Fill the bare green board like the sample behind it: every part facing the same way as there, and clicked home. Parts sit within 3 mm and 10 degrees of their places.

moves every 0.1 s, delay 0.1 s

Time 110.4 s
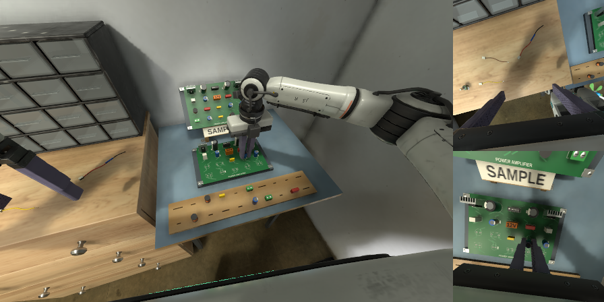C549 R514611341500600500596500527015e582544308 L401577283500600500599500514128e361534225 E492549

hold
hold
R500501500
R500503500500501500500
R501505500
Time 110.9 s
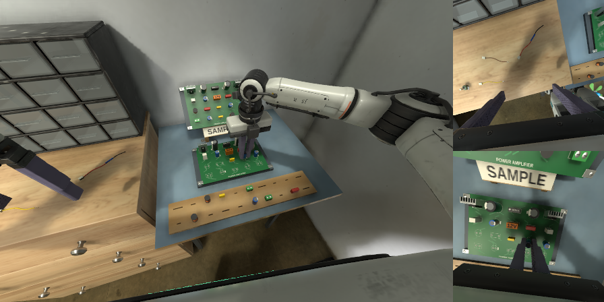C549 R514612341500600500596500526015e581545308 L401577283500600500599500514128e361534225 E492549

R500506500
hold
R500501500
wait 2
R500506500
R500512500
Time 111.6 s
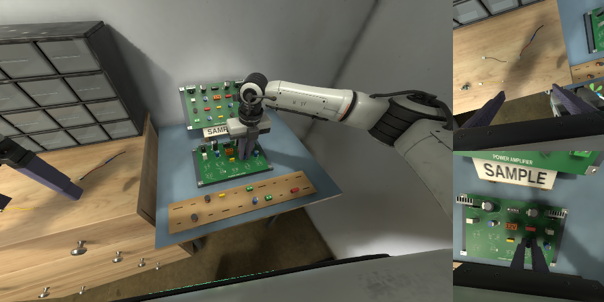C549 R514613341500600500597500526015e581546308 L401577283500600500599500514128e361534225 E492549

hold
hold
R501505500
R501499500
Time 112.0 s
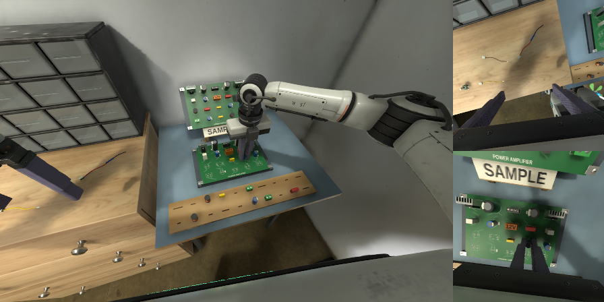C549 R514614342500600500597500526015e581546309 L401577283500600500599500514128e361535226 E492549

R501497500
hold
hold
hold
R500497500500500500511
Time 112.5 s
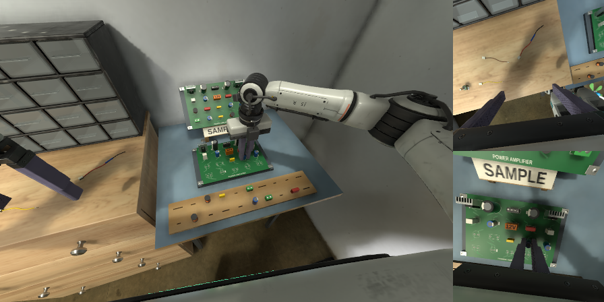C549 R514614341500600500597500526015e582546308 L401576283500600500599500514128e361534225 E492549

hold
hold
hold
R500499499
R500493500
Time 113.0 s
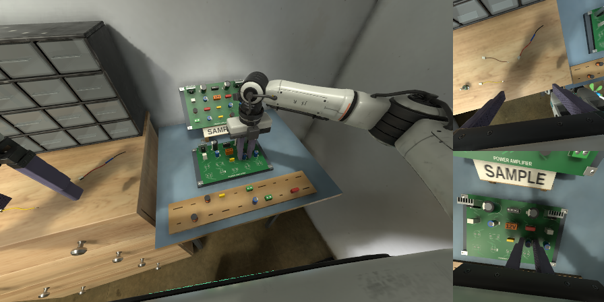C549 R514613341500600500597500526026e582545308 L401577283500600500599500514128e361534225 E492549

R502485499
R510478492
R520477483500499500511
R530483474e534489486
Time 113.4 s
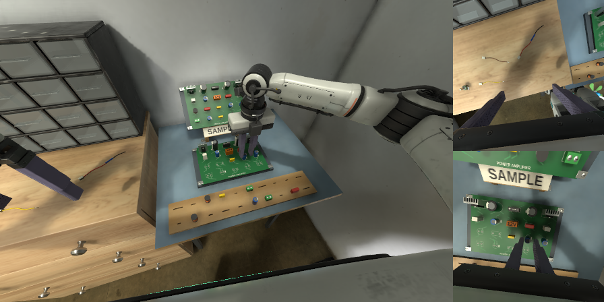C549 R517605339500600500596500526026e587542306 L402577283500600500599500514128e361534225 E492549

R538491468
R541498465
R541502465
R541506465
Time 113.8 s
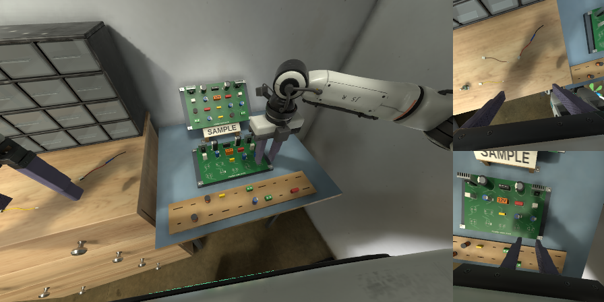C549 R533602325499600501596500527037e606540296 L401577283500600500599500514128e361535225 E492549

R540509465
R536513469
R529516475
R519517484
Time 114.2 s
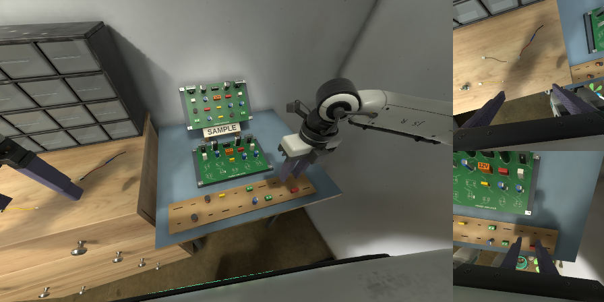C549 R549607311499600501596501527037e621541280 L401577283500600500599500514128e361535225 E492549

R509514492
R503507497
hold
R500500500
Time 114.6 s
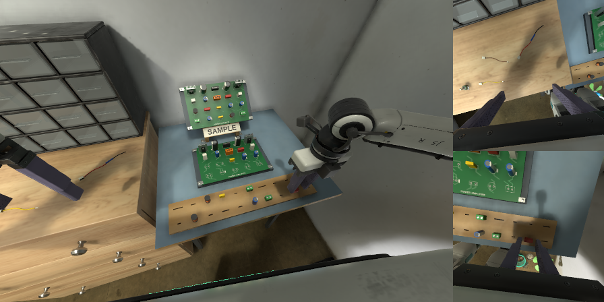C549 R553611308500600500596500527037e622542277 L401577283500600500599500514128e361534225 E492549

hold
R500501501
R500506501
R500511500
R500511500
R500510500500500500464
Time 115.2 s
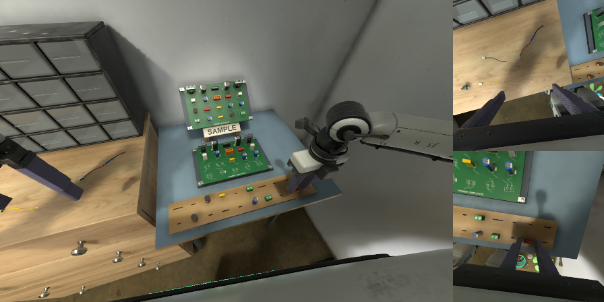C549 R553614308500600500596500527037e622543278 L401577283500600500599500514128e361534225 E492549

R500507501
hold
R500500500
hold
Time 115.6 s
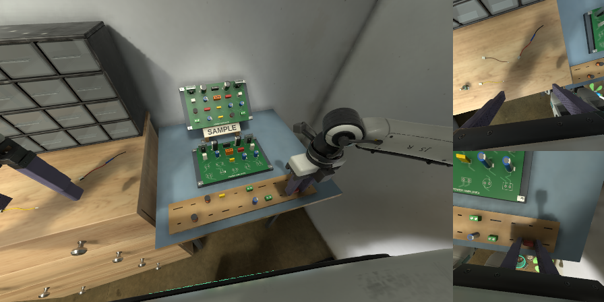C549 R553617308500600500596500527026e622544278 L401577283500600500599500514128e361534225 E492549

R500500500
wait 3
R500492500
R498484501
R485481506
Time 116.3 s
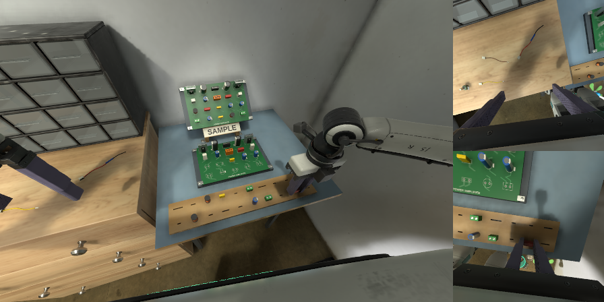C549 R553614308499600500596500527025e622543278 L401577283500600500599500514128e361534225 E492549

R470484512e477495531
R459488518e465498540
R453493521e458500541
R450497522e454503538
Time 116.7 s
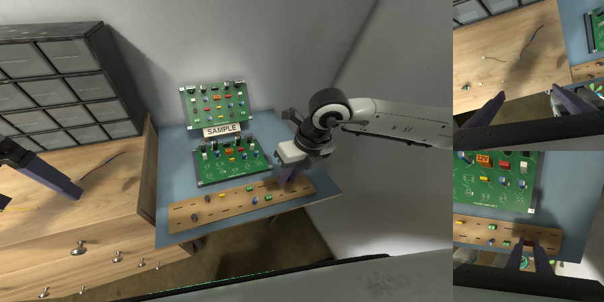C549 R539608314500600500596500527025e608542294 L401577283500600500599500514128e361534225 E492549

R450498522e453502533
R450499521
R450500522
R449502522
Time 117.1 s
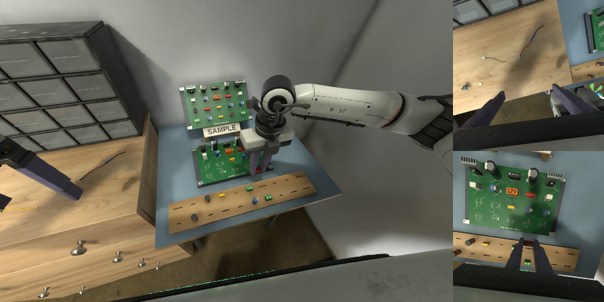C549 R517607324500600499596500527025e587543307 L401576283500600500599500514128e361534225 E492549

R450504522
R455506520
R462507518
R474509513
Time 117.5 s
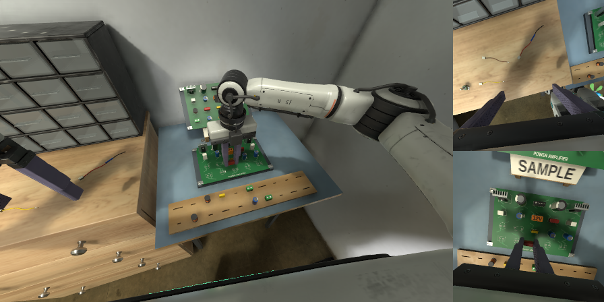C549 R497609332500600499596500527025e567544312 L401577283500600500599500514128e361534225 E492549

R485509508
R494505504
R499502501
hold
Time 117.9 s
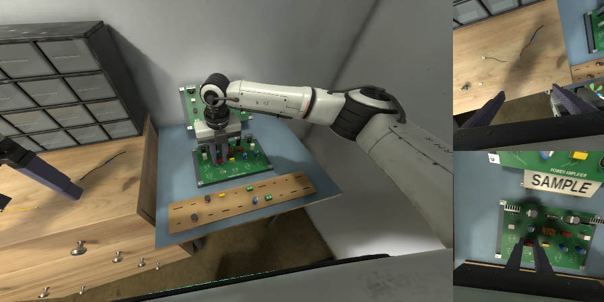C549 R491611335500600500596500527025e562545312 L401576283500600500599500514128e361534225 E492549

hold
R500502500
R500503500
R501505500
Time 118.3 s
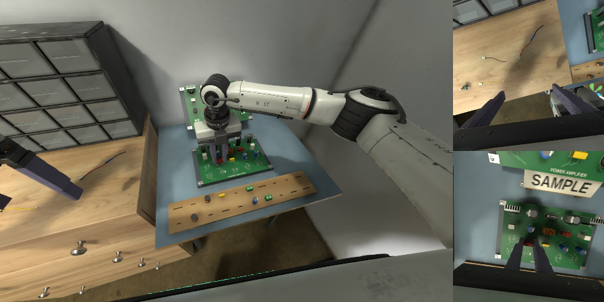C549 R491612335500600500596500527025e562545312 L401577283500600500599500514128e361534225 E492549

R501506500
hold
R500501500
hold
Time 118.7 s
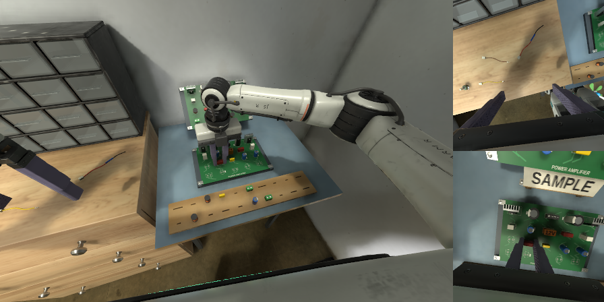C549 R491614335499600500596500527025e563546312 L401577283500600500599500514128e361534225 E492549

hold
R500507500
R500512500
R500513500
R501511500
R501505500
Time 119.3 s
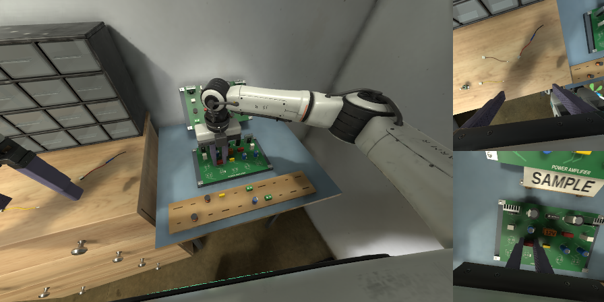C549 R491614336499600500596500527025e562546312 L401577283500600500599500514128e361535226 E492549

R501499500
R501498500
hold
hold
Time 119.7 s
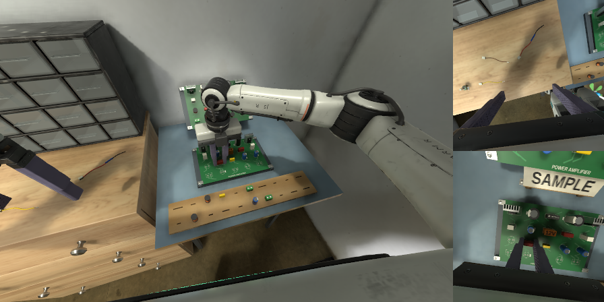C549 R491614335499600500596501527025e563546312 L401576283500600500599500514128e361534225 E492549

hold
R501497500500500499510
hold
hold
hold
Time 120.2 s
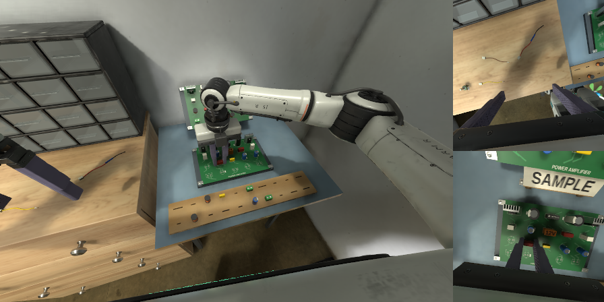C549 R491614335500600500596500527025e563546312 L401576283500600500599500514128e361534225 E492549

hold
hold
R499499500
R499494499
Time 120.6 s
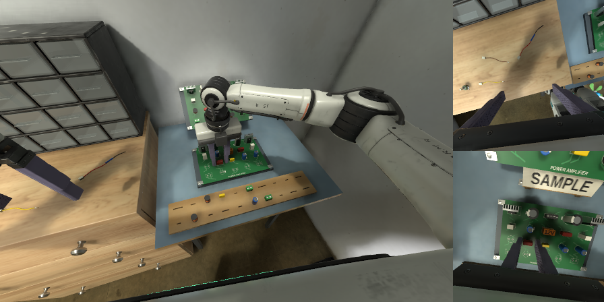C549 R491613335500600500596500527035e562545312 L401577283500600500599500514128e361534225 E492549

R498488496
R494486484
R490487470500500500493
R486491460
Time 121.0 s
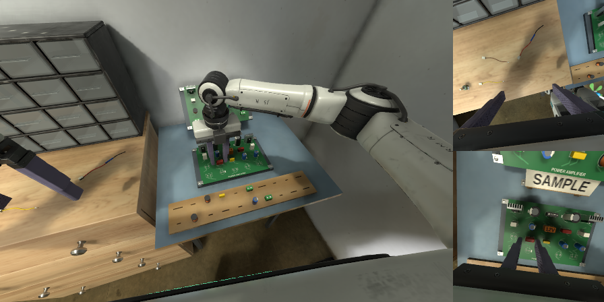C549 R489608330500600500596500527035e562543312 L401577283500600500599500514128e361534225 E492549

R484494455
R484497452
R484499452
R483502452
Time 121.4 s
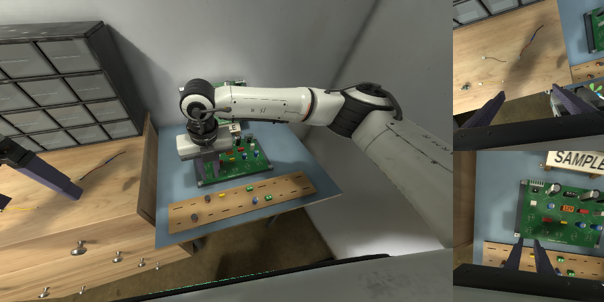C549 R482606311500600501596500527028e556543312 L401577283500600500599500514128e361534225 E492549

R484504453
R486506458
R488507466
R492508477
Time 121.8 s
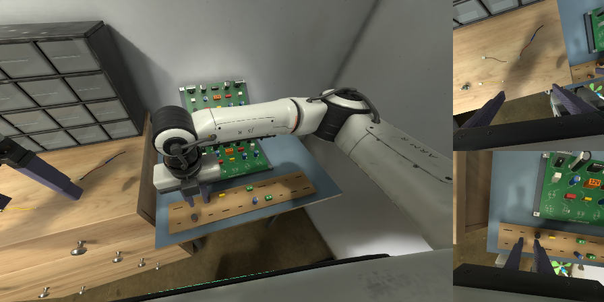C549 R476608291500600501596500527028e547545311 L401577283500600500599500514128e361534225 E492549

R496508487
R498505495
hold
hold
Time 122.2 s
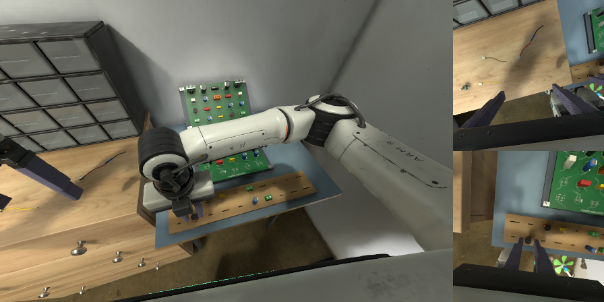C549 R474610286500600500596500527028e545547311 L401576283500600500599500514128e361534225 E492549

R500506500
R500512500
R500513501
R500511501500500500472
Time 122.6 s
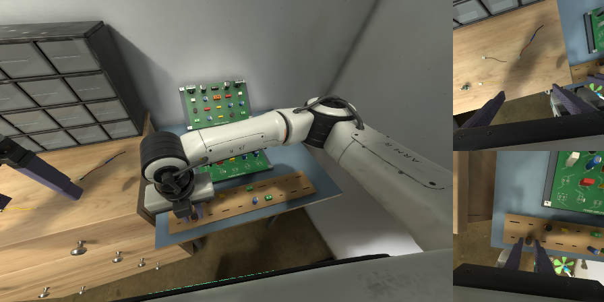C549 R474614286500600500596500527028e545549310 L401576283500600500599500514128e361534225 E492549

R500507500
R500503500
R500501500
hold
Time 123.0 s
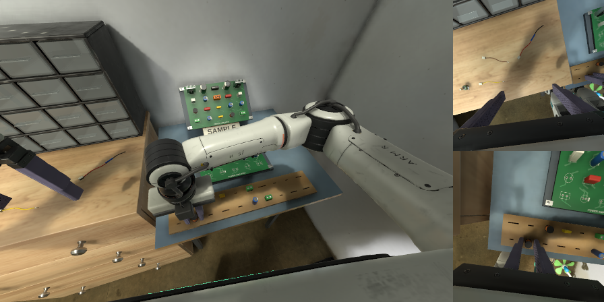C549 R474616286500600500596500527017e545550310 L401577283500600500599500514128e361534225 E492549

hold
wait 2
R500494500
R500487502
R501482510
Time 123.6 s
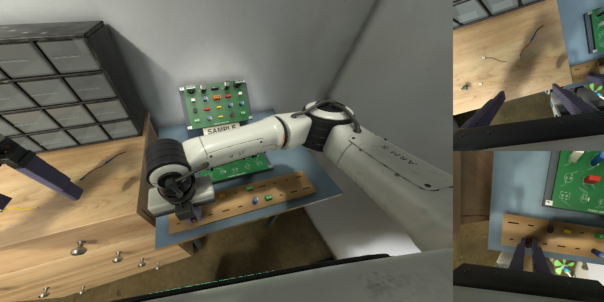C549 R474614286500600500596500527016e545548311 L401577283500600500599500514128e361534225 E492549

R503481521
R504485534
R505491543
R505496548
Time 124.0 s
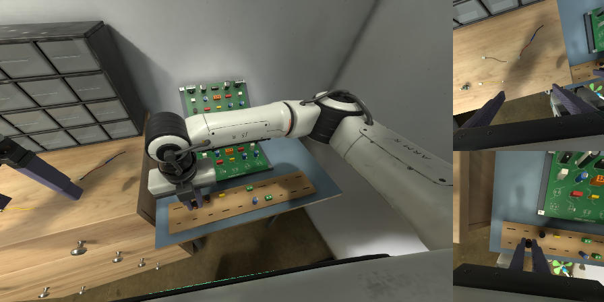C549 R475607298500600500596500527016e550544312 L401576283500600500599500514128e361534225 E492549

R505499548
R506501548
R505503547
R505505541
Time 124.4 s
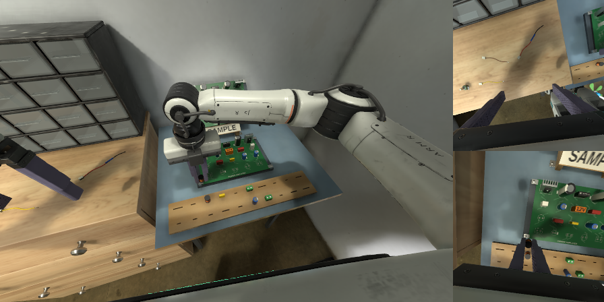C549 R478607319500600499596500527016e552543312 L401576283500600500599500514128e361534225 E492549

R504508533
R502509522
R501508512
R501505505
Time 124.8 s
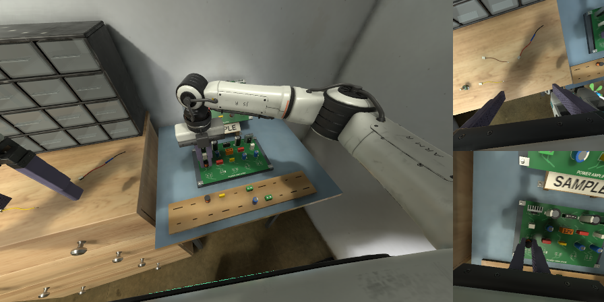C549 R479610331500600500596500527016e552544312 L401577283500600500599500514128e361534225 E492549

hold
hold
hold
R499501499
R499503499
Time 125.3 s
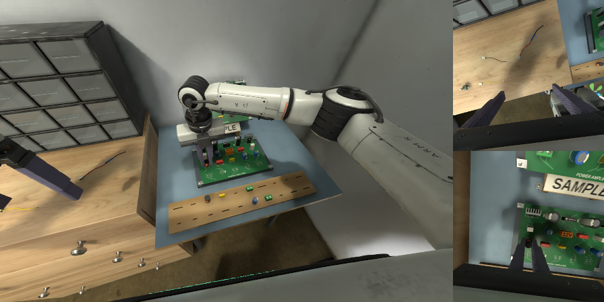C549 R479611332500600500596500527016e552544312 L401577283500600500599500514128e361534225 E492549

R499505499
R499505499
R500504500
hold
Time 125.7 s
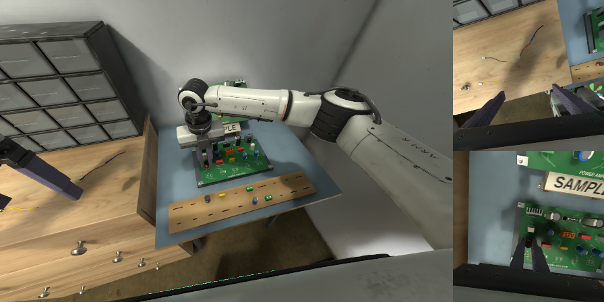C549 R479613332500600500596500527016e551545312 L401577283500600500599500514128e361534225 E492549

hold
R500506500
R500512499
hold
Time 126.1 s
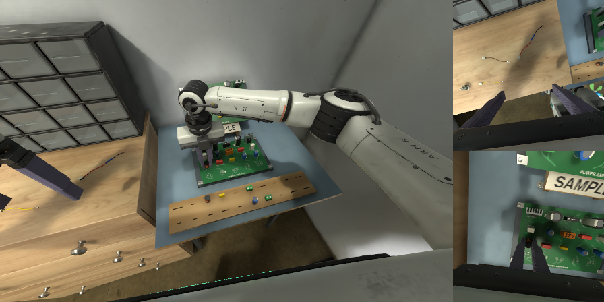C549 R479614332500600501596500527016e551546312 L401576283500600500599500514128e361535226 E492549

R500511499499500500500
R500507499
R500503499
R500502499
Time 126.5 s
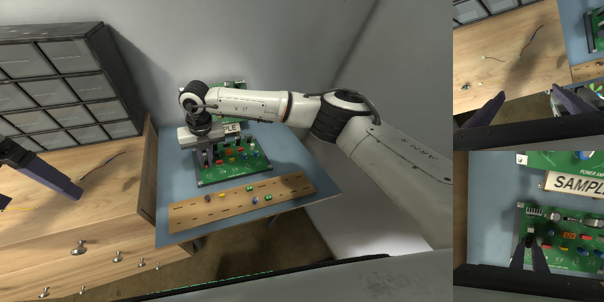C549 R479614332500600501596500527016e552546312 L401577283500600500599500514128e361535225 E492549

hold
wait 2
R499499499
R499497499
hold
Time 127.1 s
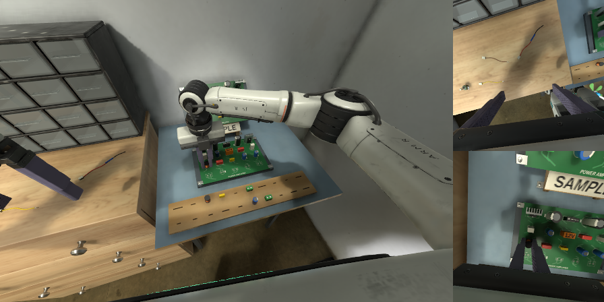C549 R479614332500600500596500527016e552545312 L401576283500600500599500514128e361534225 E492549

hold
R500497499500500500511
hold
hold
hold
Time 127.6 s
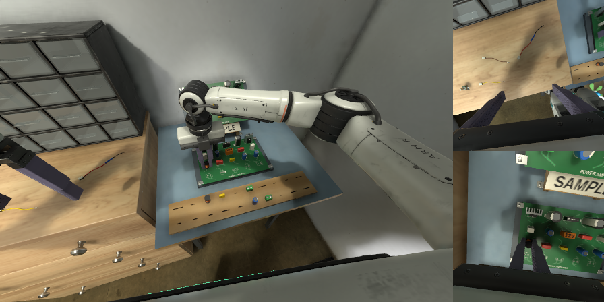C549 R479614332500600501596500527016e552545312 L401576283500600500599500514128e361534225 E492549

hold
R500499500
R500500501
R500493500
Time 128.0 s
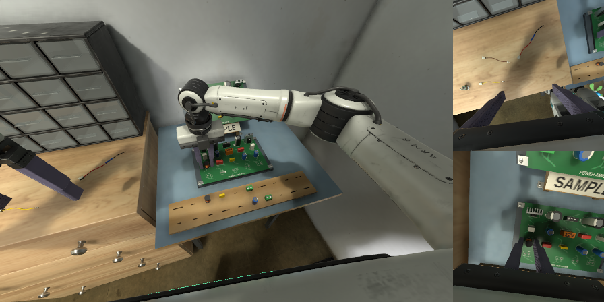C549 R479613332500600500596500527027e551545312 L401577283500600500599500514128e361534225 E492549

R501486496
R502483483
R504485469
R505493457
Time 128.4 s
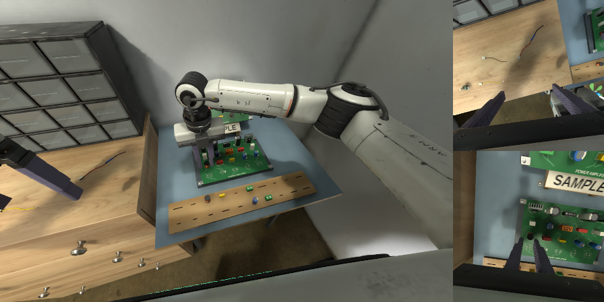C549 R480606324500600501596500527027e554542312 L401577283500600500599500514128e361534225 E492549

R505502451499500500500
R505508454
R504509460
R503509472
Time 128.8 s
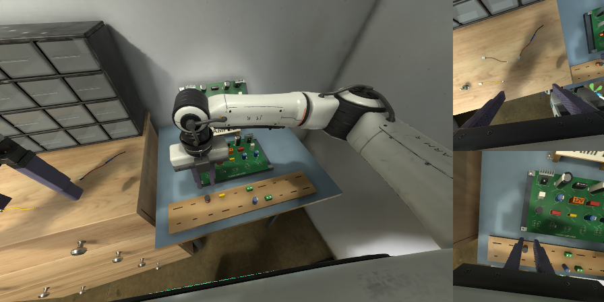C549 R482608305500600501596500527027e557545312 L401577283500600500599500514128e361534225 E492549

R502508483
R501505492
hold
hold
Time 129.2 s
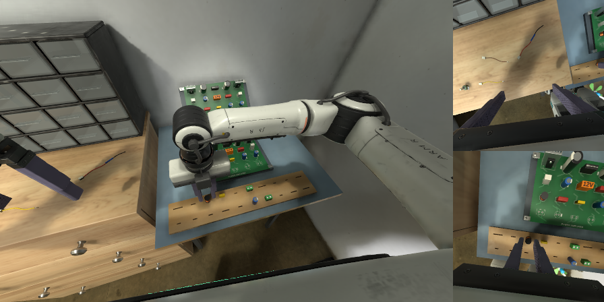C549 R482610300500600500596500527027e557546312 L401577283500600500599500514128e361534225 E492549

R499506500
R499511500
R500513500
R500511500500500500473
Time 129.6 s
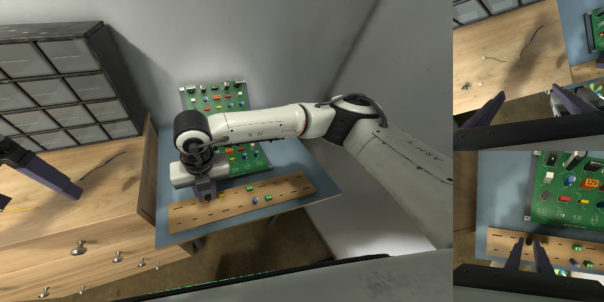C549 R482614300500600500596500527027e556548312 L401577283500600500599500514128e361534225 E492549

R500507500
R500503500
hold
hold
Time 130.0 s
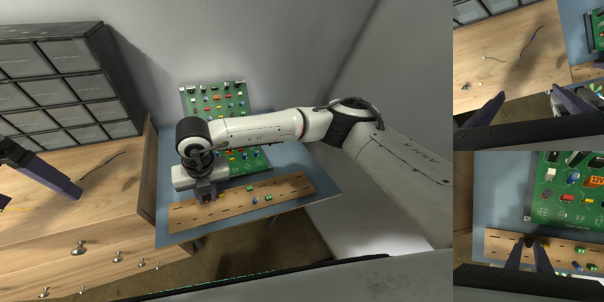C549 R482616300500600500596500527027e557549311 L401576283500600500599500514128e361534225 E492549

hold
hold
hold
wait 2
R500494500
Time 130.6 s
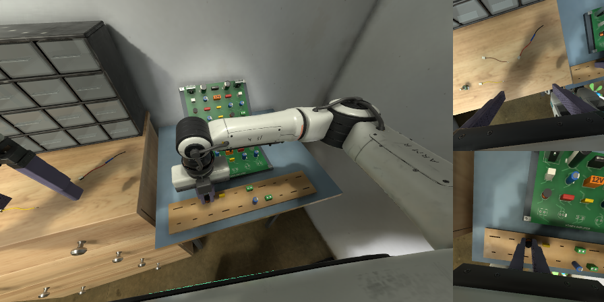C549 R482616300500600500596500527016e557549311 L401577283500600500599500514128e361534225 E492549

R501487502
R508484508
R518485516
R527489524
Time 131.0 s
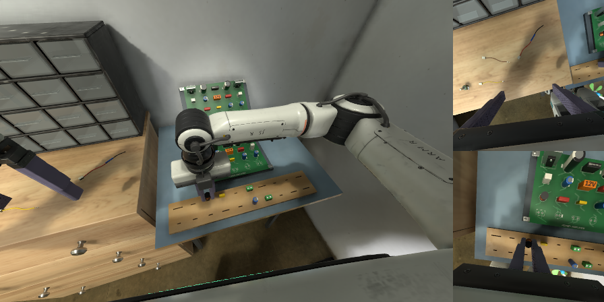C549 R485611303500600500596500527016e561546312 L402577283500600500599500514128e361534225 E492549

R533493530
R535496532
R536498533
R536500533
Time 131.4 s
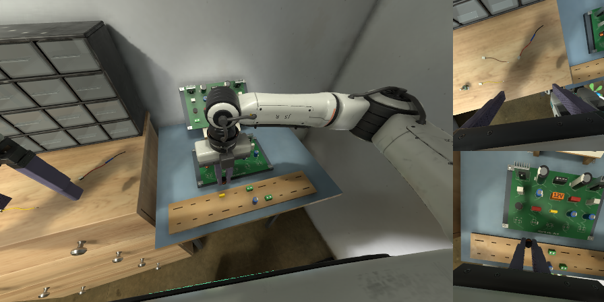C549 R499608316499600500596501527016e576544310 L401577283500600500599500514128e361534225 E492549

R534501532
R530503527
R525505522
R517507515
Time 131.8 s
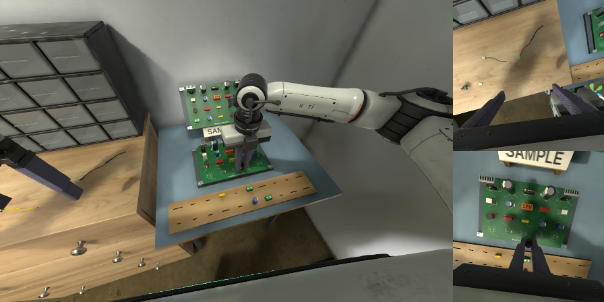C549 R513609329500600499596501527016e586544307 L401577283500600500599500514128e361534225 E492549

R509508508
R504505503
R501502501
hold
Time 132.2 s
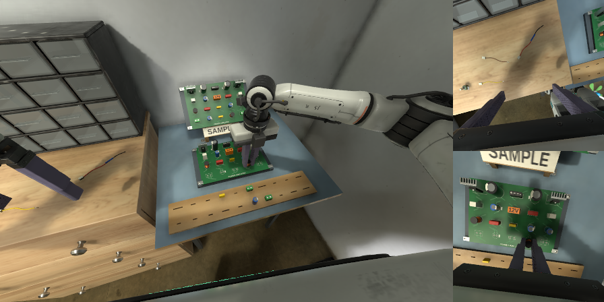C549 R517611332500600500596500527016e587545306 L401577283500600500599500514128e361534225 E492549

hold
R499501500
R499502500
R499505500
R499506500
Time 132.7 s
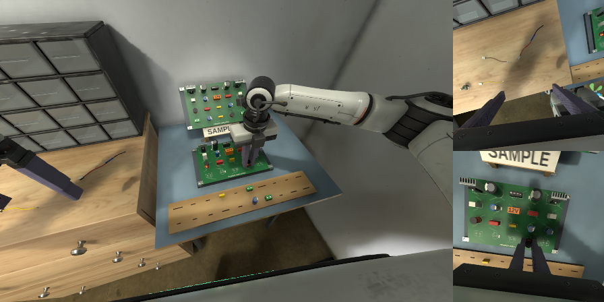C549 R516612332500600500596500527016e587545306 L401577283500600500599500514128e361534225 E492549

hold
hold
R500500500
hold
R500501500
